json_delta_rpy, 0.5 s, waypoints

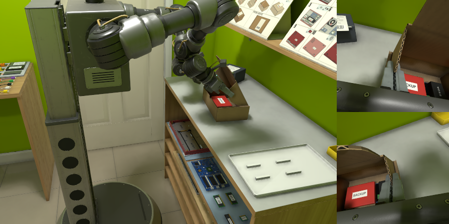R 564 -98 131, 78 -10 -62, -14 -99 -2, 2. L 595 102 105, 91 -8 -42, -8 -100 2, 2. Base. Camera 14 -1040 633, 25 84 -49, 96 -27 1

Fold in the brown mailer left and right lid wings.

{"right": {"position": {"x": -2.6, "y": 0.6, "z": -4.7}, "rotation": {"roll": 0.1, "pitch": -2.0, "yaw": -0.3}, "grip": 0.03}, "left": {"position": {"x": -0.4, "y": 0.3, "z": -3.7}, "rotation": {"roll": -0.3, "pitch": -2.5, "yaw": 0.1}, "grip": 0.03}}
